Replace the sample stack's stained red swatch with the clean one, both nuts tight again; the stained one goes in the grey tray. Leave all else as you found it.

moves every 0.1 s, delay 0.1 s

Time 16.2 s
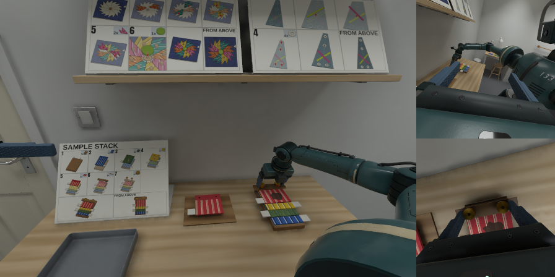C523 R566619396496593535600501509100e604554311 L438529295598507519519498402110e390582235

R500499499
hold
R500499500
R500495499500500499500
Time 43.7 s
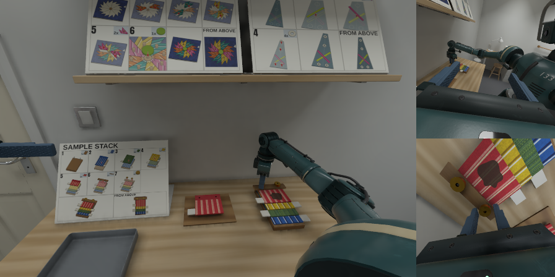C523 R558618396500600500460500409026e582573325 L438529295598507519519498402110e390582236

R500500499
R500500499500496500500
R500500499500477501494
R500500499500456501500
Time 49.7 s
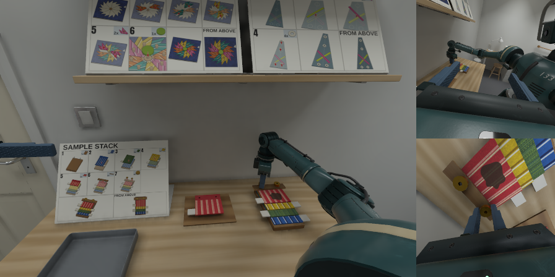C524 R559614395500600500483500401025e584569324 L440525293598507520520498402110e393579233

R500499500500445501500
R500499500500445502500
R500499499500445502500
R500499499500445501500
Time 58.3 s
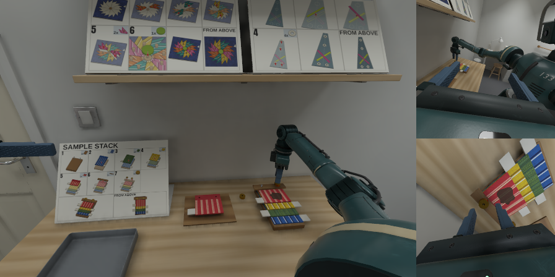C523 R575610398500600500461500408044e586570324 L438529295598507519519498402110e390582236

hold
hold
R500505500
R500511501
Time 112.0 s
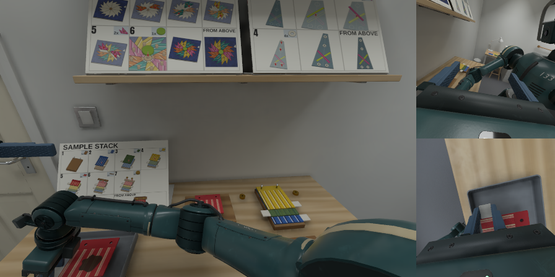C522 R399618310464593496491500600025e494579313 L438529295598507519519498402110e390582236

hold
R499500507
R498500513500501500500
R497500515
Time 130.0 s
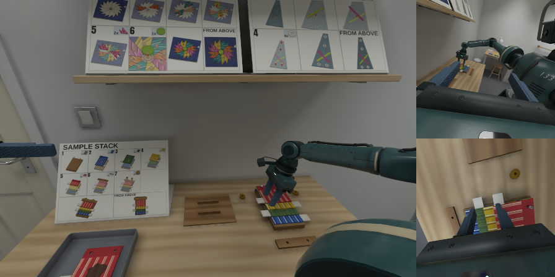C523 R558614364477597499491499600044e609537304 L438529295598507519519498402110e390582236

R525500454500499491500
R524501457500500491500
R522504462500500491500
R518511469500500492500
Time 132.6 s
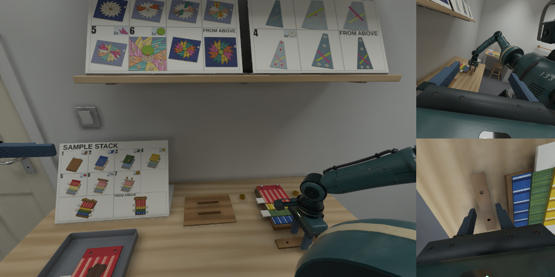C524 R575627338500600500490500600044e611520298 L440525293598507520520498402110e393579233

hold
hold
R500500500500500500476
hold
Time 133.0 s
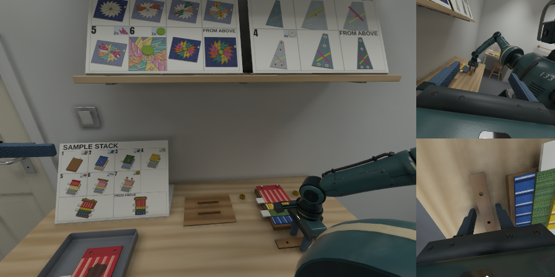C524 R575629338500600500490500600044e611520299 L440525293598507520520498402110e393579233

hold
hold
hold
hold
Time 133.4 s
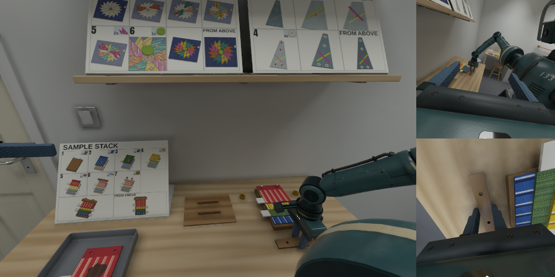C524 R575629338500600500490500600027e611520299 L440525293598507520520498402110e393579233

R500500500500500500492
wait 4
R500497500
R500493500
R500485500
R499477501
R498470505
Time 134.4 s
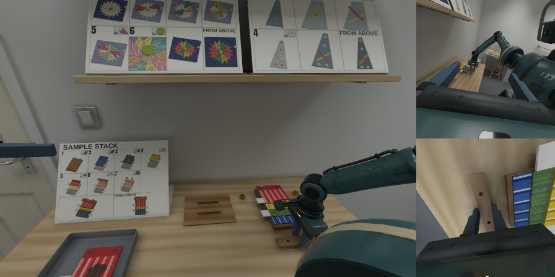C524 R575624338500600500490500600027e611516296 L440525293598507520520498402110e393579233

R498466510
R497472522
R497483533
R496493544
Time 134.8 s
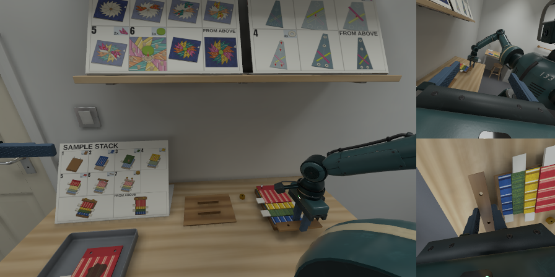C524 R574611345500600500490500600027e611516296 L440525293598507520520498402110e393579233

R495499550500500501500
R495502552
R495502553
R496502553
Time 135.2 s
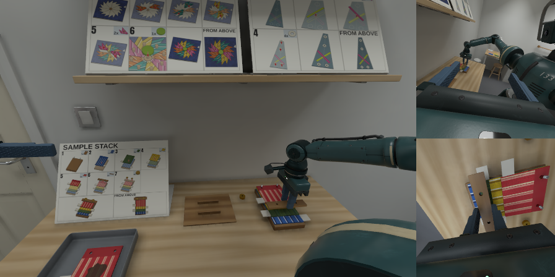C524 R572610367500600500490500599027e609538307 L440525293598507520520498402110e393579233

R497503550500501500500
R497504544
R496503537
R497501528501500499500
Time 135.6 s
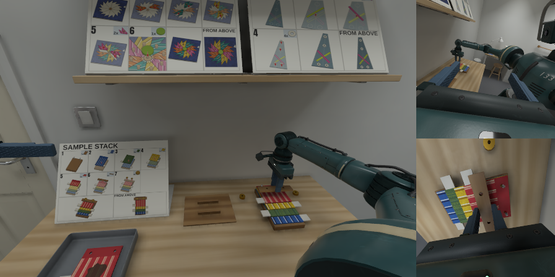C524 R570611388499600499491500600027e595561319 L440525293598507520520498402110e393579233

R498501518
R500500509
hold
hold
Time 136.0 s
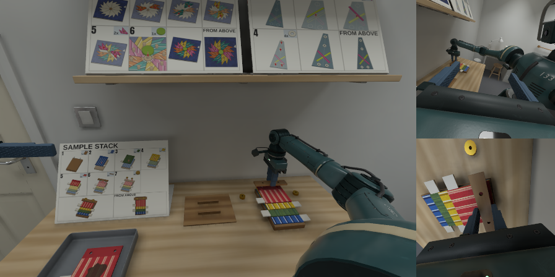C524 R569611395500600500491500600027e590563323 L440525293598507520520498402110e393579233

hold
hold
R500501501
R500503503500500499500
R500503503
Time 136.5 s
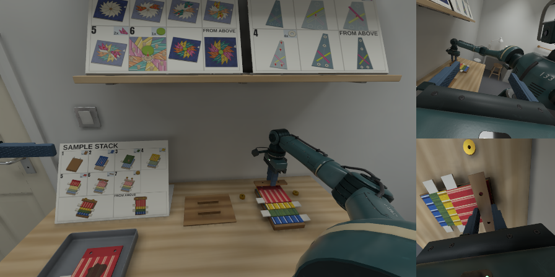C524 R569611396500600500490500600027e589563323 L440525293598507520520498402110e393579233

R501503503500500499500
R501503502
R500503500
R500502500
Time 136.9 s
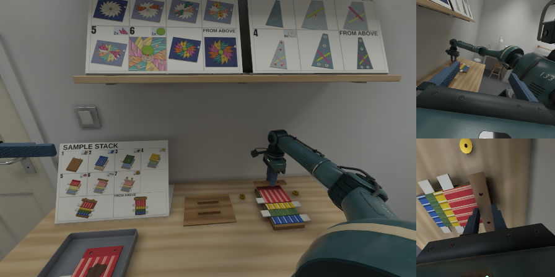C524 R569612397501600501490500600027e588564324 L440525293598507520520498402110e393579233

R500502500
R500502500
R500503500
R500504500
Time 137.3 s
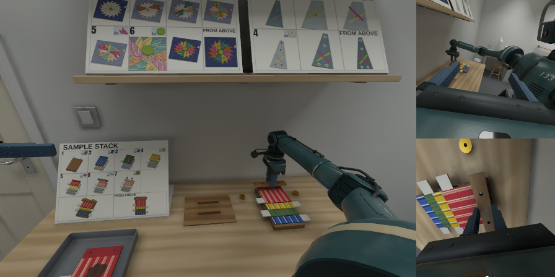C524 R569613397501600501490500600027e588564324 L440525293598507520520498402110e393579233

R500505500
R500505500
R500504500
R500504500
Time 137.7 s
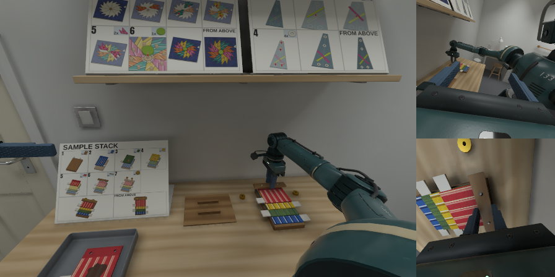C524 R569616397501600500490500600027e588565323 L440525293598507520520498402110e393579233

R500505500
R500504500
R500503500
R500503500
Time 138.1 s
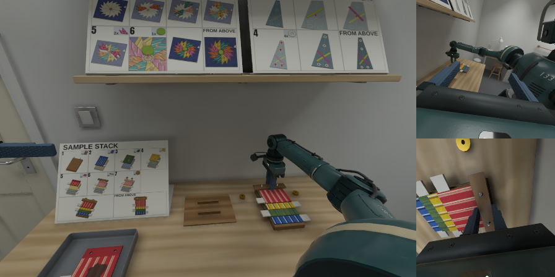C524 R569617397502600501490499600027e588565323 L440525293598507520520498402110e393579233

R500504500
R500501500500500500500
hold
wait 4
R500501500500500500513
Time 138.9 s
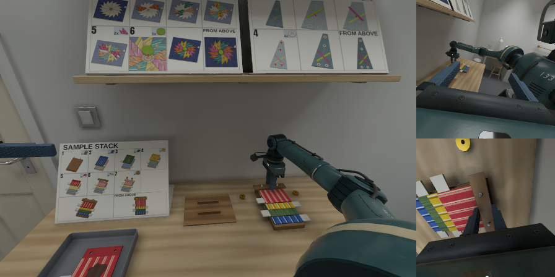C524 R569617397502600501490499600027e588565323 L440525293598507520520498402110e393579233

hold
R500500500
hold
hold
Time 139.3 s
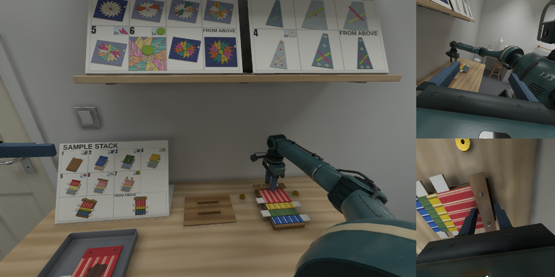C524 R569617397502600501490499600040e588565323 L440525293598507520520498402110e393579233

R500498500
R500496500
R500493500
R500491500500500500504
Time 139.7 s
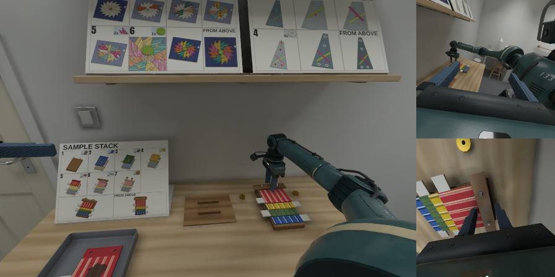C524 R569616397502600501490499600040e589565323 L440525293598507520520498402110e393579233

R502486500500498500500
R505481500500496501500
R514482500500494501500
R525489500499493500500
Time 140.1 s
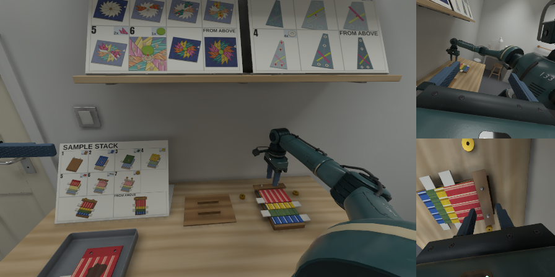C524 R572609396501600501485499599044e590562323 L440525293598507520520498402110e393579233

R537495501500492500500
R546499501500491501500
R548503500500490501500
R542509500500490501500
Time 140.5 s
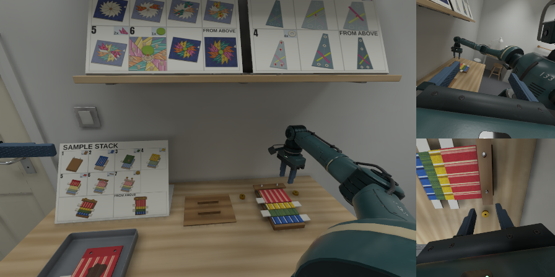C524 R591608397500600500472500596044e593559321 L440525293598507520520498402110e393579233

R531517500500490500500
R520525500500491500500
R510525500500494500500
R504518500500496499500
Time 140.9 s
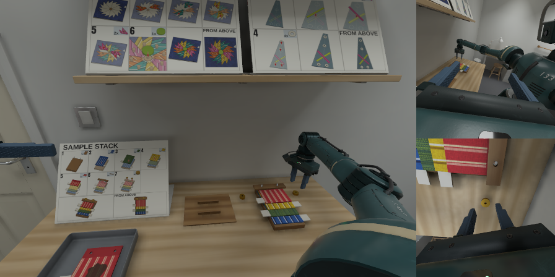C524 R601617397499600500460500592044e592560322 L440525293598507520520498402110e393579233

R501510500
hold
hold
hold
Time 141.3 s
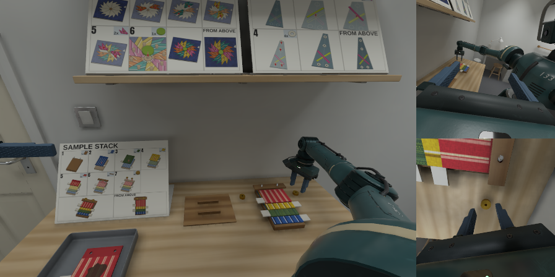C524 R601620397500600500458500591044e591561322 L440525293598507520520498402110e393579233

R500504500
R500510500
R500514500
R500514500
R500512500
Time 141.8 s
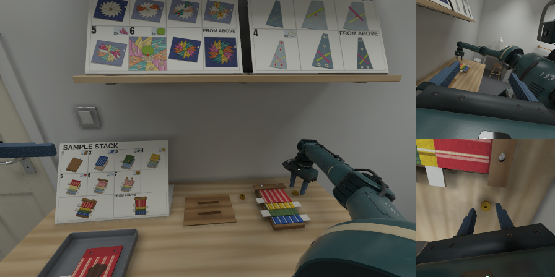C524 R601624397500600500458500591044e590563323 L440525293598507520520498402110e393579233

R500509500
R500505500
hold
hold
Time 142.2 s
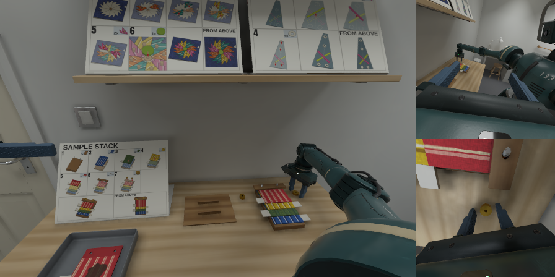C524 R601628397500600500458500591044e589564323 L440525293598507520520498402110e393579233

R499500501500500500476
hold
R500500500
hold
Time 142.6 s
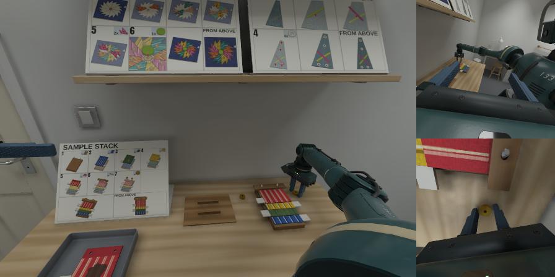C524 R601628397500600500458500591029e589564323 L440525293598507520520498402110e393579233

hold
hold
R500500500500500500494
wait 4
R500493500500498501500
R500485500500496501500
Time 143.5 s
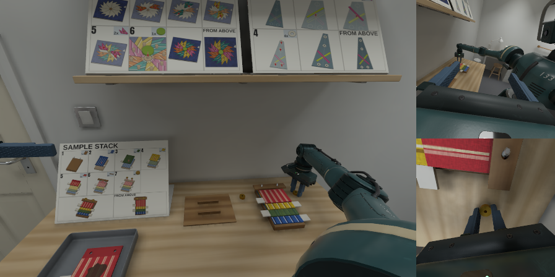C524 R601627397500600500457500590025e589564323 L440525293598507520520498402110e393579233

R499475500500495500500
R496468500500493500500
R490467500500491500500
R481472499500489500500
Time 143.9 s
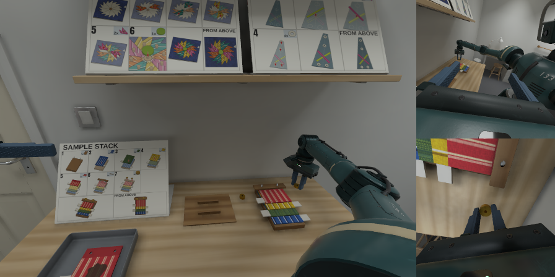C524 R599614397500600500448500585025e593560322 L440525293598507520520498402110e393579233

R470483498500489500500
R462493497500489500500
R461499497500490501500
R465501498500492501500
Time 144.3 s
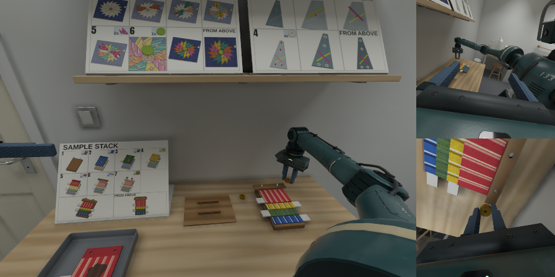C524 R586609396501600500435500576025e594559321 L440525293598507520520498402110e393579233

R474501499499495500500
R484501499499497500500
R492500499
hold
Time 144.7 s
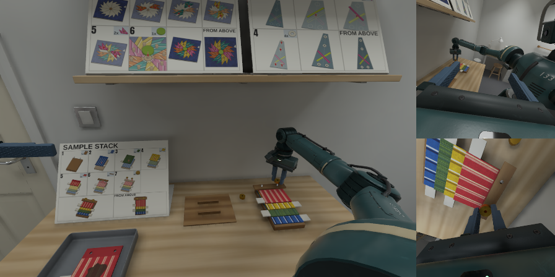C524 R576610395500600500430500572025e592561322 L440525293598507520520498402110e393579233

R500500500
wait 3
R501501501
R502502502
R503503503
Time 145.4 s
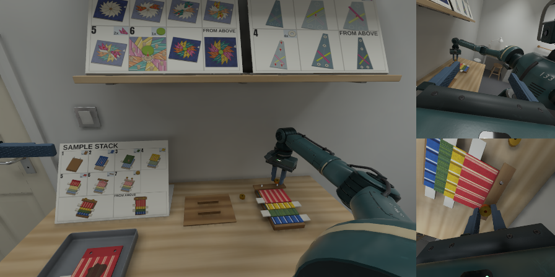C524 R576610395500600500430500572025e592562322 L440525293598507520520498402110e393579233

R503503503
R503503503
R503503503
R502503503
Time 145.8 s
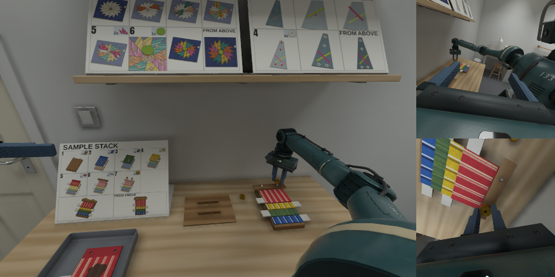C524 R577611397500600500430500572025e591562323 L440525293598507520520498402110e393579233

R502502502
R501502500
R500502500
R500502500
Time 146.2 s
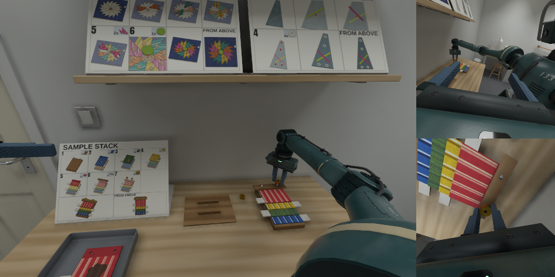C524 R578612397500600500430500572025e590562323 L440525293598507520520498402110e393579233

R500502500
R500502500
R500502500
R500502500
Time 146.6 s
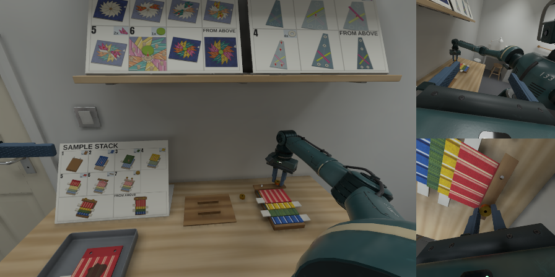C524 R578613397500600500430500572025e590563323 L440525293598507520520498402110e393579233

R500502500
R500502500
R500502500
R500502500
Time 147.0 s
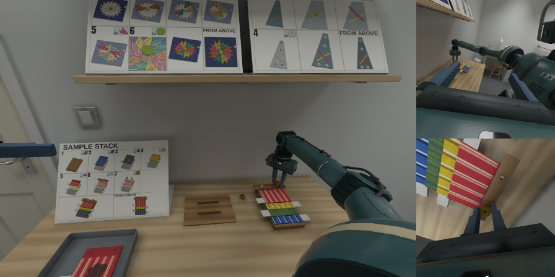C524 R578614397500600500430500572025e590563323 L440525293598507520520498402110e393579233

hold
hold
R500502500500507500500
R500502500500518500500e502498499
R500502500500534499500
